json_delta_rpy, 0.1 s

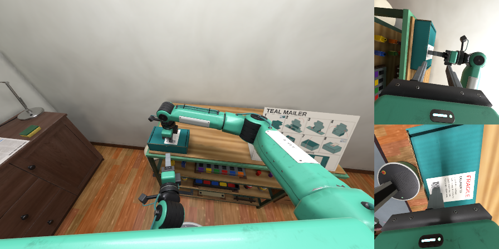R 580 65 97, 1 0 -100, 98 -17 1, 0. L 417 63 158, 98 9 -19, 20 -4 98, 50. Base. Camera 138 -8 662, 70 -3 -71, -5 -100 0

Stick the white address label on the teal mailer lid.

{"left": {"position": {"x": -0.1, "y": -0.5, "z": -0.2}}}
